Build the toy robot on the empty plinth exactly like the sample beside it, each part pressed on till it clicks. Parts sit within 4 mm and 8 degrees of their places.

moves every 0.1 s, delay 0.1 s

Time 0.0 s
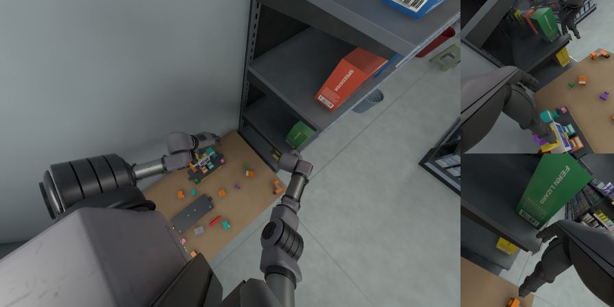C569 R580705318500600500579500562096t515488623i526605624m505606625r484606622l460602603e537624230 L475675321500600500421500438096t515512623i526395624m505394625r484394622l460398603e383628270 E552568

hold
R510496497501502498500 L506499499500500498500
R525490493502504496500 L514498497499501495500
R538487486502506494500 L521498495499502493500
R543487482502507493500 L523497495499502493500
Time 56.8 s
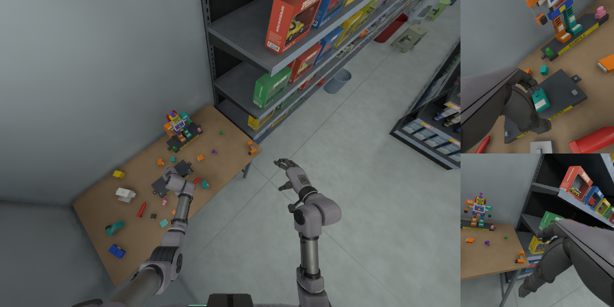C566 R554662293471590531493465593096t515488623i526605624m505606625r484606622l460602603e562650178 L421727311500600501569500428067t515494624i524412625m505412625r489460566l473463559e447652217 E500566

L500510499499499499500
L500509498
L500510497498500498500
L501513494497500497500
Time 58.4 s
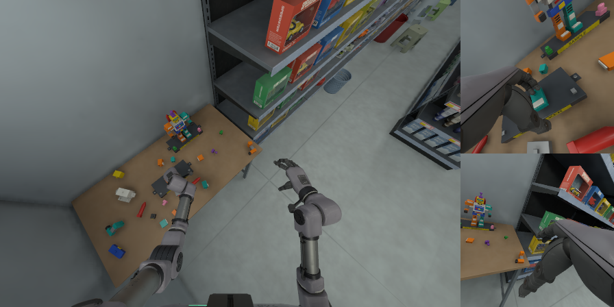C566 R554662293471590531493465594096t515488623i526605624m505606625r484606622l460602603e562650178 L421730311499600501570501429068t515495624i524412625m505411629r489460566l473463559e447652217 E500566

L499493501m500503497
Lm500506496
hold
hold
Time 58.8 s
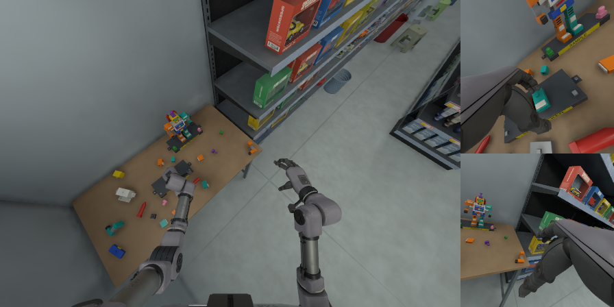C566 R554662293471590531493465593096t515488623i526605624m505606625r484606622l460602603e562650178 L420727311501600501570500429068t515495624i524412625m505411626r489460566l473463559e447652217 E500566

hold
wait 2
L501504500
L501509500
L501511499
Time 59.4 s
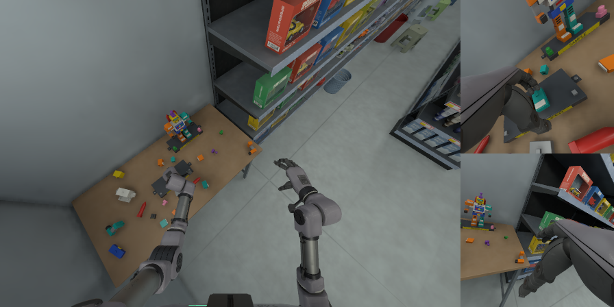C566 R554662293471590531493465593096t515488623i526605624m505606625r484606622l460602603e562650178 L421729311501600500570500429068t515495624i524412625m505411625r489460566l473463559e447652218 E500566

L500510498499500499500
L500510497498500498500
L501514494497500497500
L502518491496500496500m500498502
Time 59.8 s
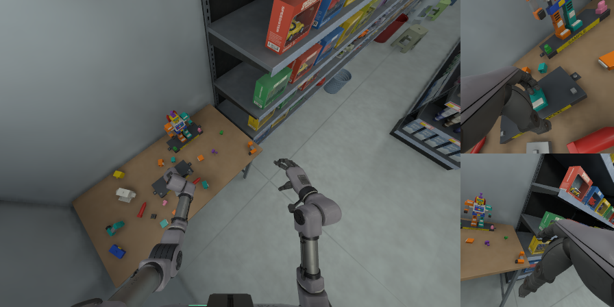C566 R554662293471590532493465593096t515488623i526605624m505606625r484606622l460602603e562650178 L420731312502600500570499428067t515495624i524412625m505414623r489460566l473463559e447652219 E500566

L503521488495500495500
L504524485494499495500m500495505
L505526483494499495500m500494506
L506526482m500492508
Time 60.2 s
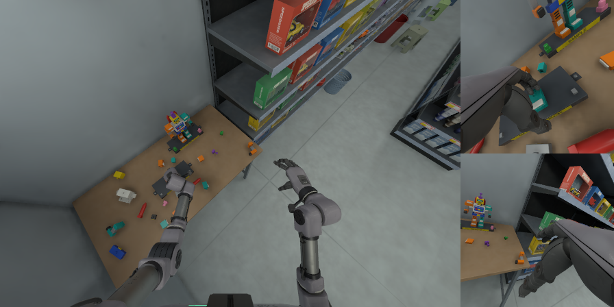C566 R554663294471590532493465593096t515488623i526605624m505606625r484606622l460602603e562650178 L420732312503600499570498428065t515495624i524412625m505416620r489460566l473463559e446652219 E500566

Lm500491509
L506518485496500496500m500490510
L505510489498500498500
L504503493499499499500
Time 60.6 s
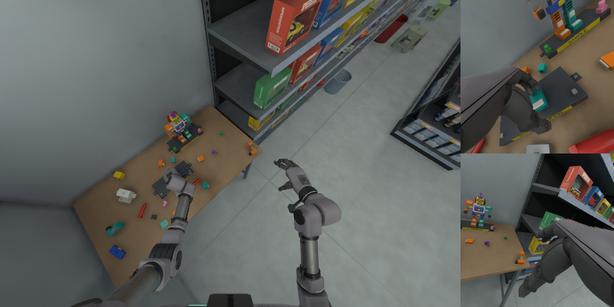C566 R554663294471590532493465593096t515488623i526605624m505606625r484606622l460602603e562650178 L420731312501600500569500428066t515495624i524412625m505416623r489460566l473463559e446652219 E500566

L502498498499499499500
L500494500499500498500m500492502
L499492501m500493500
L500493500m500502497
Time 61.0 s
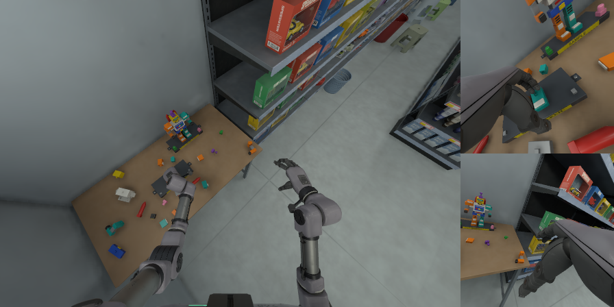C566 R554662293471590531493465593096t515488623i526605624m505606625r484606622l460602603e562650178 L420728311500600501570501428070t515495624i524412625m505406629r489460566l473463559e447652217 E500566

Lm500505497
hold
Lm500502499
Lm500501499
hold
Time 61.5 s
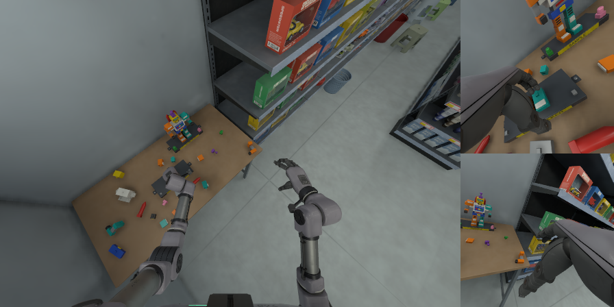C566 R554662293471590531493465593096t515488623i526605624m505606625r484606622l460602603e562650178 L421727311501600501570500428068t515495624i524412625m505412625r489460566l473463559e447652217 E500566

hold
Lt500501500i500499500m500501500
Lt500504501i500495501m500511498
Lt500510500i501489500m500534480
Lt500514499i501486499m500540462
Lt501513498i501489499m500529459
Lm500511474
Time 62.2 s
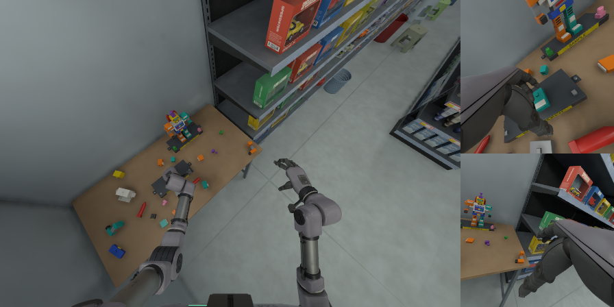C566 R554662293471590531493465593096t515488623i526605624m505606625r484606622l460602603e562650178 L421727311501600501570500428067t514507624i526398625m505451596r489460566l473463559e447652217 E500566

hold
Lm500501494
Lm500500495
L498500498499503500500t500494501i500502500
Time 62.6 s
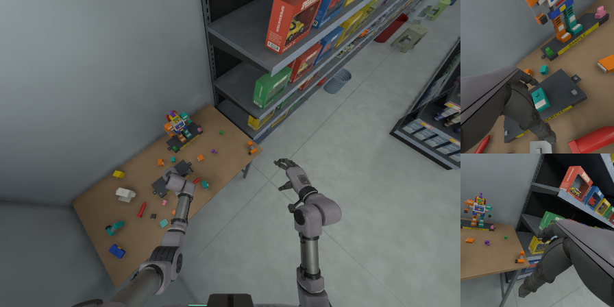C566 R554662293471590531493465593096t515488623i526605624m505606625r484606622l460602603e562650178 L421727311501600501570500428070t515512623i526397625m505457577r489460566l473463559e447652217 E500566

L493498491495512500500t500490501i500505500
L488496484491522500500t499488501i499508500
L487497481490528500500t499489500i499507499
L489498482492530500500t500489500
